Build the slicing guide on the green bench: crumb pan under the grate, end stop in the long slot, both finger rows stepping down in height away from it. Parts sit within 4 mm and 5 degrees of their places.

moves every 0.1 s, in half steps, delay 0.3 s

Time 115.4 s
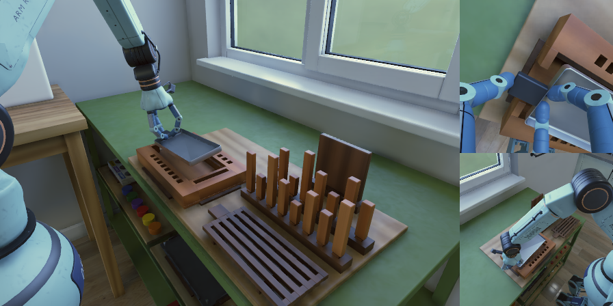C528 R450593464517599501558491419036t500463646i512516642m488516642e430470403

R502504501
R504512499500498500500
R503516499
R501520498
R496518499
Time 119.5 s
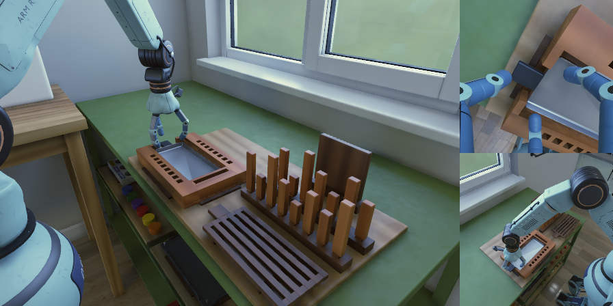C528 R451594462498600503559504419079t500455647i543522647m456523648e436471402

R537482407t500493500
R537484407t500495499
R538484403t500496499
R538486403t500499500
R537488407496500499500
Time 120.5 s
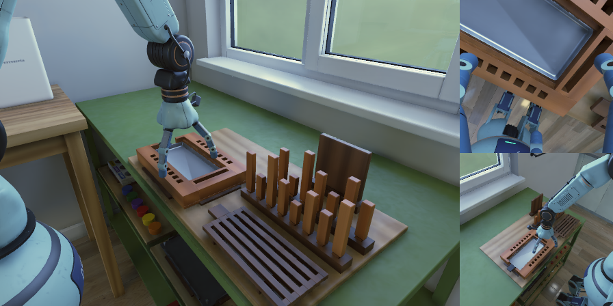C528 R471586413499600503559503419142t500419647i569540646m430540646e440453373

R559516418496502499500
R558516420
R557516423
R553516430
R543514442
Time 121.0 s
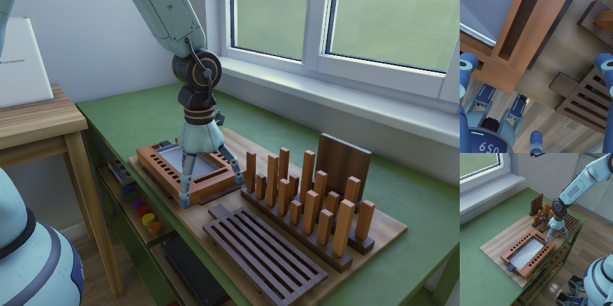C528 R486590392499600502558502419142t500419647i569540646m430540646e447454366

R532514458
R521512473
R511510485
hold
hold
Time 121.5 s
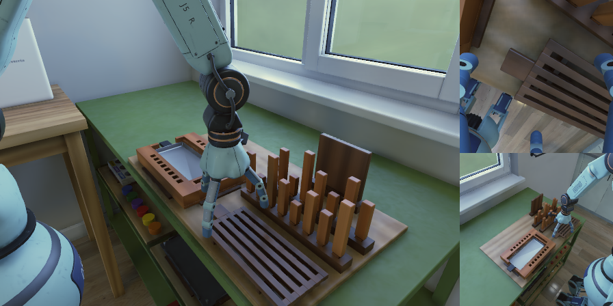C528 R499594374499600501558502419142t500419647i569540646m430540646e456457360

hold
R506504500
R511508499499500497500
R507514498
R503520499
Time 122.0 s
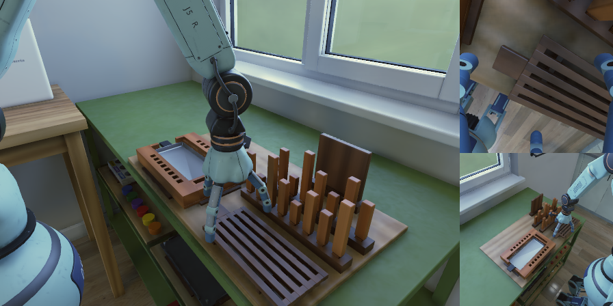C528 R500595373500600501558501419142t500419647i569540646m430540646e458458360

R500524500
R499524502
R500522500
R500518500
R500510500
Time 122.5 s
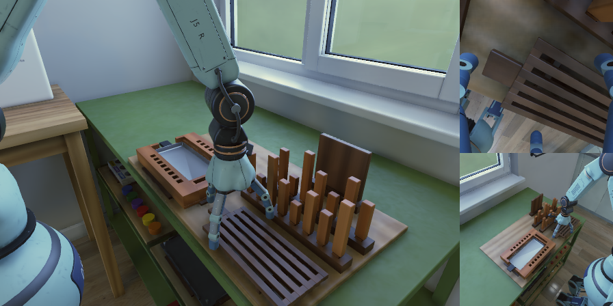C528 R501600373500600500558500419142t500419647i569540646m430540646e461460361

hold
hold
R500500500t500505500i495497500m505497501
hold
Rm505497500
Rt500503500i496498500m504498500
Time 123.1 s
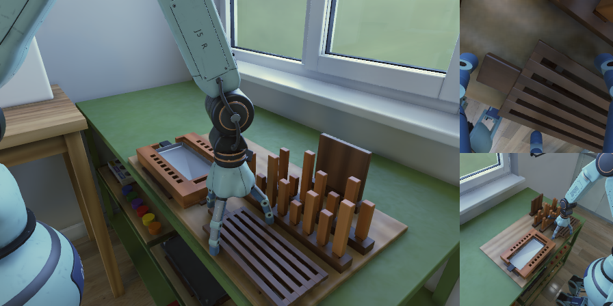C528 R501603373501600500558500419142t500419647i569540646m430540646e464463362

Rt500503500i496498500m504498500
Rt500498500i496498500m504498500
Ri501500500m504498500
Rt500503501i496498501m504498501
Rt500509501i489494502m510495502
Rt500514502i482490503m515492503
Rm516491503
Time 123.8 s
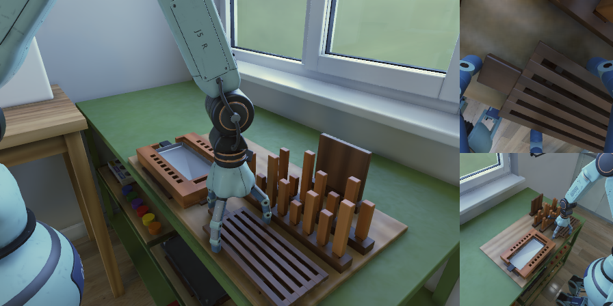C528 R501603373501600500558500419131t500423647i562536646m438536647e464463362

Ri483492502m517492502
Ri483494502
Ri482494502m517494502
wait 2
R500490500
R497478501
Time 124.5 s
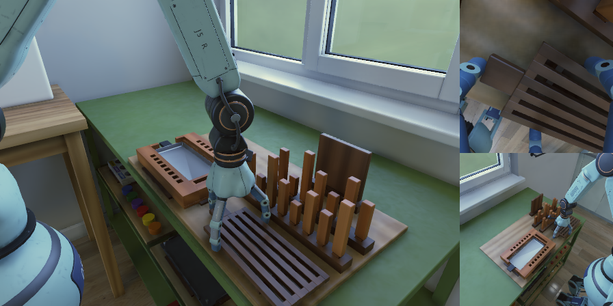C528 R501603373501600500558500419123t500429648i561533647m439533647e464463362

R488468511i482495502m518495502
R474460523
R459454538
R451450552501500503500i481495502m517496502
R443452564
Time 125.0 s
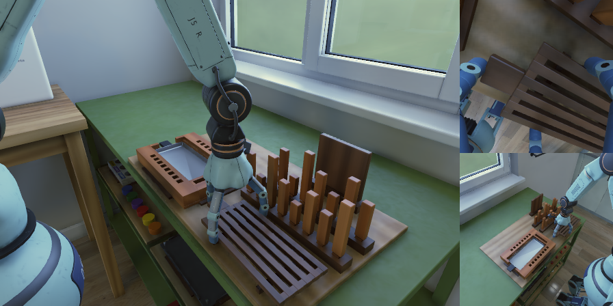C528 R500599374501600501558500419123t500430648i561534647m439533647e460460362

R440460572
R441472576502500501500t500506501i482495502m518496502
R442486580503500503500
R441496584
R440502586m518496502
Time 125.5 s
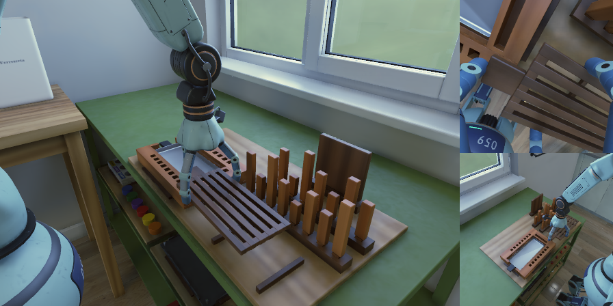C528 R484586391500600501558501419124t500431648i561535647m439534647e445452363

R441504584502500501500
R441500584503500503500m518497502
R449500591503500503500t499505501
R460504595i481495502
R469506599504500501500i481496502
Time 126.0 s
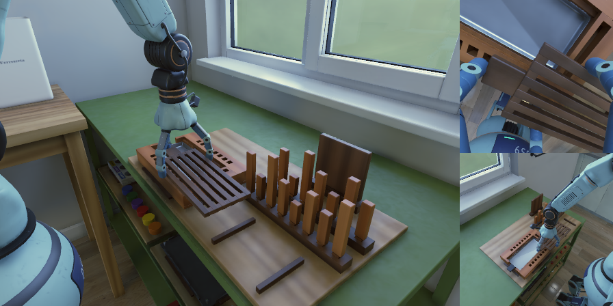C528 R468585414499600503558503419124t500431648i561535647m439535647e439452371

R473508601
R479510594503500503500t499504501
R482512591t499504501m518497502
R487512577t499504501
R489512562t499504501
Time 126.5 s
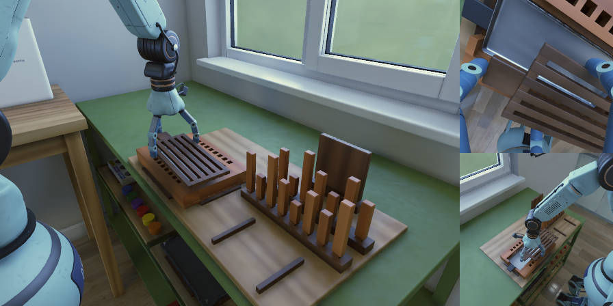C528 R459586438498600504558505419124t500431648i561535647m439535647e437457383

R493512542t499503501
R496510526m519497502
R498506512t499503500
R499502504502500501500t499503500
Rt499503500
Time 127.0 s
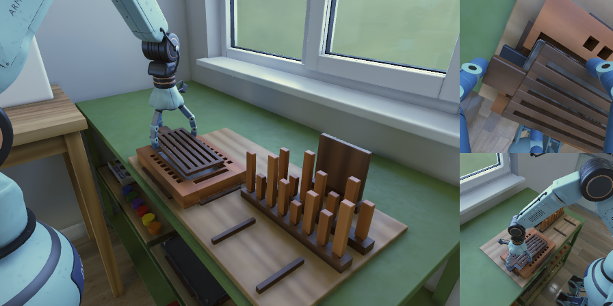C528 R455589457496600505558506419124t500431648i561536647m439535647e438465395

Rt499503501
Rt499503501
R499502502501498498500t499503501
R501506504t499503501
R499512504t499503500
R500516500t499503500
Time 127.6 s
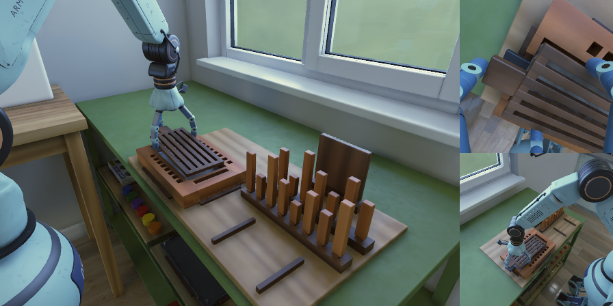C528 R454590458496600506558508419124t500431648i561536647m439535647e438466396

R503516497t499503500
R506512494t499502501i486496502m513496502
R507506490500500500500t500501500i495499501m505499501
R505500489t500499500i501501500m499501500
R505500491497500497500t500498500i502502500m498502500
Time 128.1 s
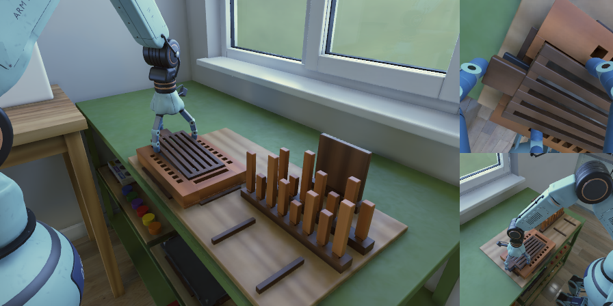C528 R455594459496600507559508419124t500431648i561536647m439535647e438468398

R504502495494500494500
R501502498490500493500t500502501
R499504502488500492500
R499506502486500491500t500505501m501500500
R499506502486500491500t500506501
